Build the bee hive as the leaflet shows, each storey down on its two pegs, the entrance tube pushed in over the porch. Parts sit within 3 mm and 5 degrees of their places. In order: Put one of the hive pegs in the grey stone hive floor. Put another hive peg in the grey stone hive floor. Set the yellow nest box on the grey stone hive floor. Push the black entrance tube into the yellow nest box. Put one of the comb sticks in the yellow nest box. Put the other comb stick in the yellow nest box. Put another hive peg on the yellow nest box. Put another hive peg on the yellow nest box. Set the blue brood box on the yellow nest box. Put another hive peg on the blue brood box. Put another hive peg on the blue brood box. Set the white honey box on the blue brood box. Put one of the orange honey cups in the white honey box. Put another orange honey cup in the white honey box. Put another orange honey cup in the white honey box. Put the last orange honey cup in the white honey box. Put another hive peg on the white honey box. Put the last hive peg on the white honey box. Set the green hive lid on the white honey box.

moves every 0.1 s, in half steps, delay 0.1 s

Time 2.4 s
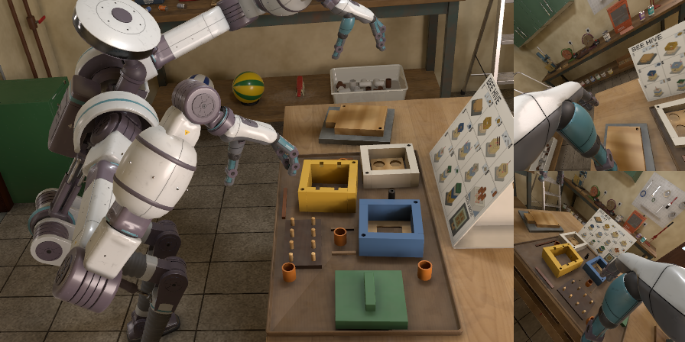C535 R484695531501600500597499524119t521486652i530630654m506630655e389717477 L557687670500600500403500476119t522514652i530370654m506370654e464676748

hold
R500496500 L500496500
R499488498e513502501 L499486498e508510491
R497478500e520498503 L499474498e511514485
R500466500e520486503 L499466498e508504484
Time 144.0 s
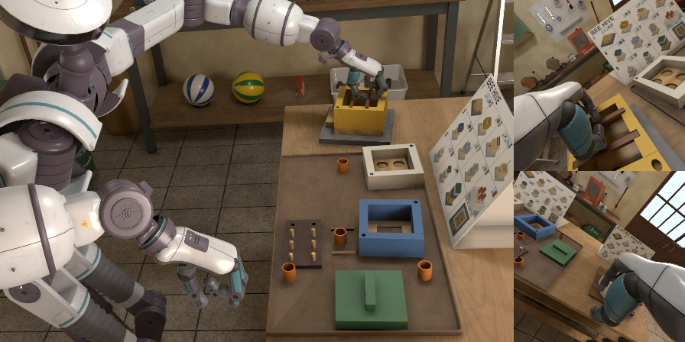C535 R466692433500600499600500492021t521529653i523586655m509555593e333627393 L567733676510600497403510522000t525456633i527429635m508444578e429654712

Lt500501500
Lt500501500i500499500
Lt500502500i500499500
Lt500505500i499496500
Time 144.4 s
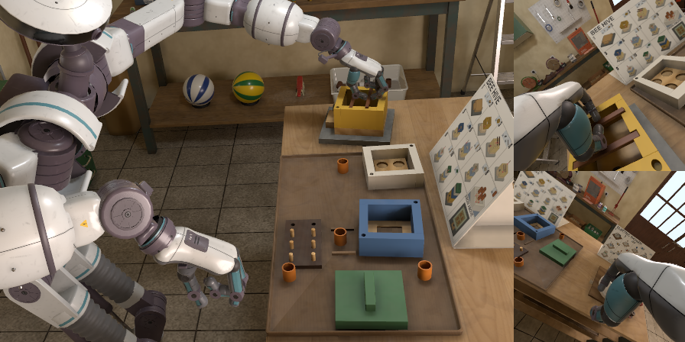C535 R466692433500600499600500492021t521529653i523586655m509555593e333627393 L567733676509600497403510522000t525456633i527428635m508444578e429654712

Lt500506500i499496499
hold
Lt501504500i500499500
L500494500
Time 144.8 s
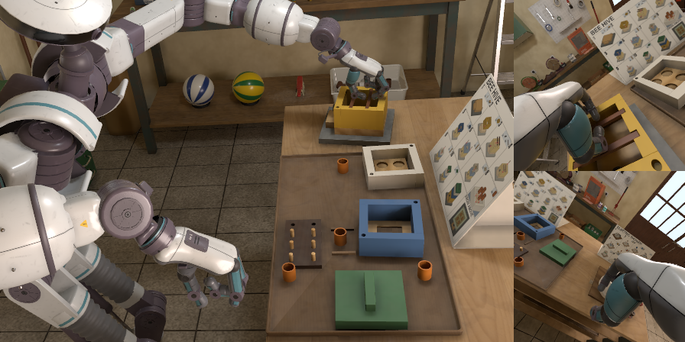C535 R466692433500600499600500492021t521529653i523586655m509555593e333627393 L567733676509600497403510522007t525461633i526424635m508444578e429654712

L500480500
L500464500t500500501m500501502
L500450500t499498500m500501507
L500450500e498480501
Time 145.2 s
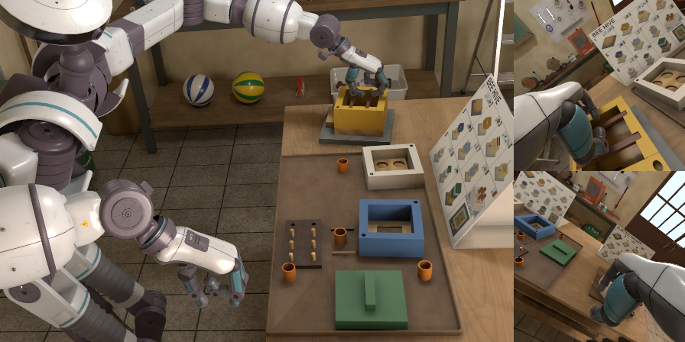C535 R466692433500600499600500492021t521529653i523586655m509555593e333627393 L567728676510600497403510522008t525463633i527424635m508445579e428653713

L500462500t499498500m500500507
L500480500m500500507
L500494500i500499500m500500507
Lm500500503
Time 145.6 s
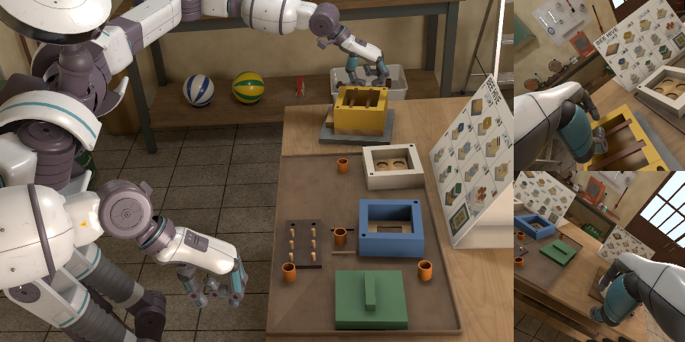C535 R466692433500600499600500492021t521529653i523586655m509555593e333627393 L566721676510600497403510522005t524461633i527424635m508445589e427650713

Lm500500502
Lm500500502
Lt500501501i499499502
Lt500508510i497488513
Lt500526519i495469519
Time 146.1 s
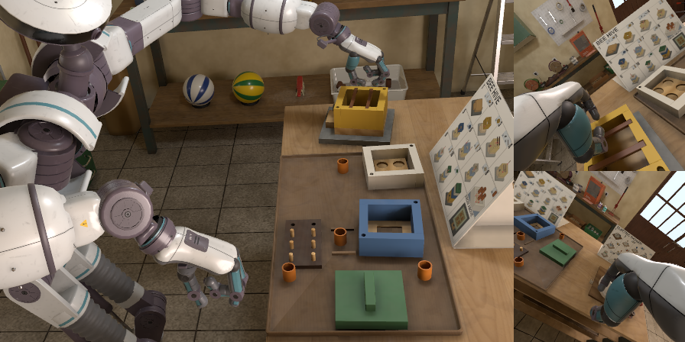C535 R466692433500600499600500492021t521529653i523586655m509555593e333627393 L567721676510600497403510522009t524463636i525420640m508445593e427650713

Lt500543518i496456514
Lt498542509i499463505
Li500481499
Lt498512498i501492499
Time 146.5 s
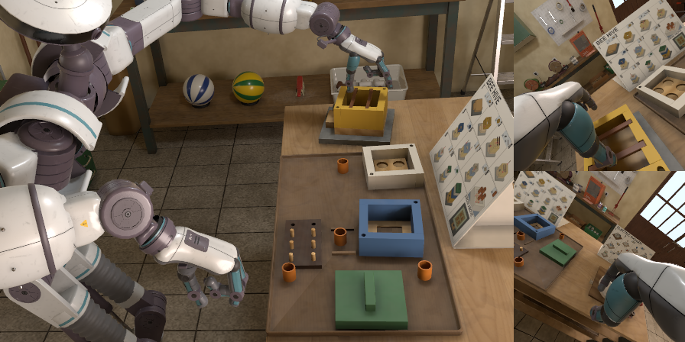C535 R466692433500600499600500492021t521529653i523586655m509555593e333627393 L567721676510600497403510522079t523509653i522374654m508445593e427650713

Lt499505498i500497499
hold
hold
L494492485t499494502i499502501
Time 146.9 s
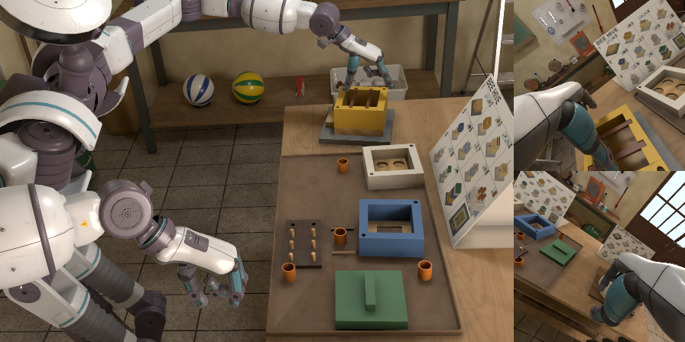C535 R466692433500600499600500492021t521529653i523586655m509555593e333627393 L567721676510600497403510522084t522514651i522375654m508445593e427650713

L488484467500502500500t499491502i499504500
L479472444500504500500t500488501i500507500
L471466430501504502500t500489500i500509500e494478502
L466464416501504502500t500490499i500510500
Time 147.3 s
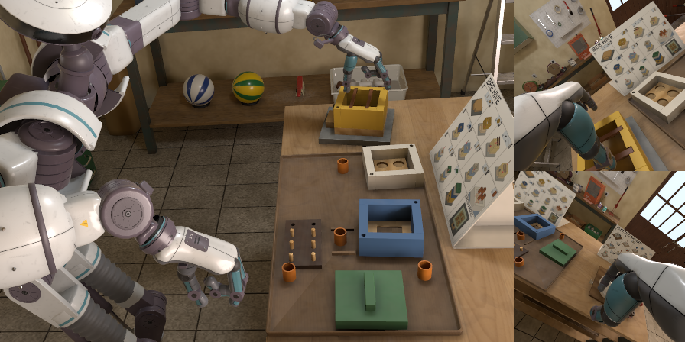C535 R466692433500600499600500492021t521529653i523586655m509555593e333627393 L562716665509600497403510524067t522501653i521383655m508445593e426648714

L464466410500506503500t500490500i500510500
L461476407500506503500t500490500i500511500
L463482406500508503500t500489500i500511500e506484495
L462490404500508503500t500489500i500511500
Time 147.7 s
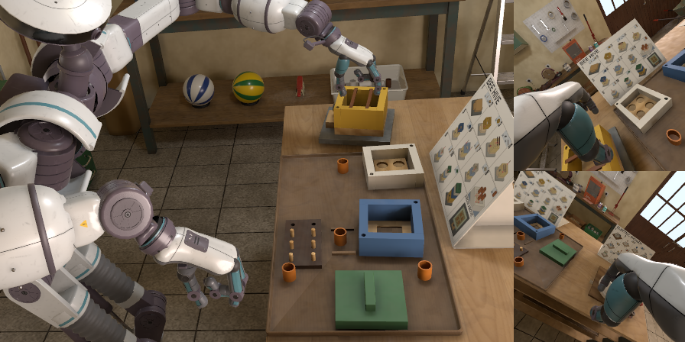C535 R466692433500600499600500492021t521529653i523586655m509555593e333627393 L554710645508600497405508529048t521489653i521396655m508445593e426645713

L462494404500510503500t500490500i500511500
L459504404501510504500t500490500i501511500
L461504402501510502500t500491500i501511500e527494485
L460510405501512502500t500491500i501511500e530492483
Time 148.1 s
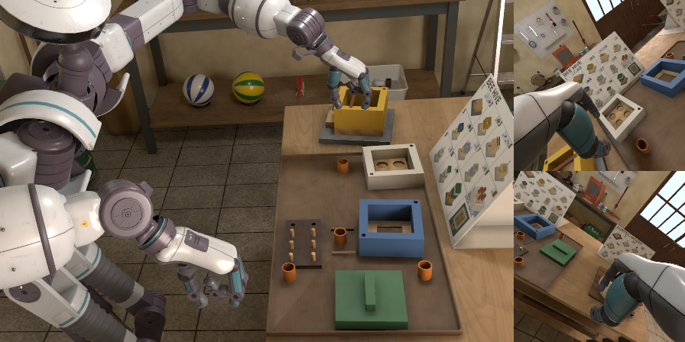C535 R466692433500600499600500492021t521529653i523586655m509555593e333627393 L545710624507600498407507535029t521477653i522409655m508445593e431643711

L460514405501514504500t500491500i501511500e533496481
L462512404501512504500t500491500i500505500e540492473
L462516404500512503500t500492500i500504500e540496473
L461524407501512504500t500498499i500504499m500500499e543502471
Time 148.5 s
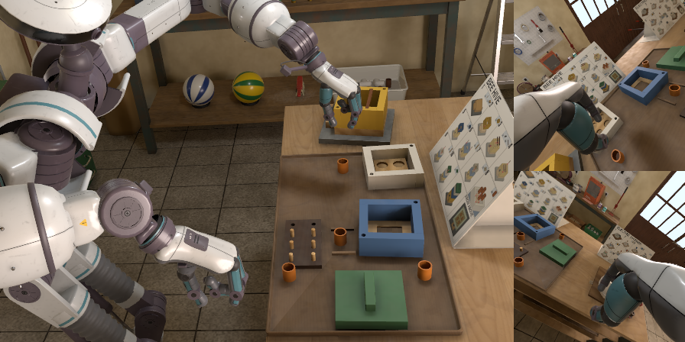C535 R466692433500600499600500492021t521529653i523586655m509555593e333627393 L536713603504600498410505544014t521467653i523418655m508445593e439642705

L461526407501512504500t500501500i500501500m500501500e548502465
L463522406501512502500t500498500i500501500
L461528407501510502500t500498500i500501500m500500499
L461526407500508503500t500499500i500500501m500499500e551510458
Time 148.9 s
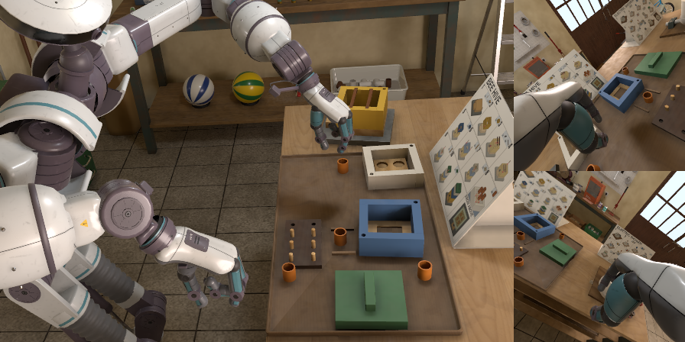C535 R466692433500600499600500492021t521529653i523586655m509555593e333627393 L527718582502600500414502552011t521465653i523421655m509446593e450644697

L463528408500508503500t500499500i500499500e553508451
L463530408500508500500t500496499i500503499m500500499e554512445
L463532408500506500500t500499500i500500499m500501500e553518447
L464536410500506503500i500499500e553524441
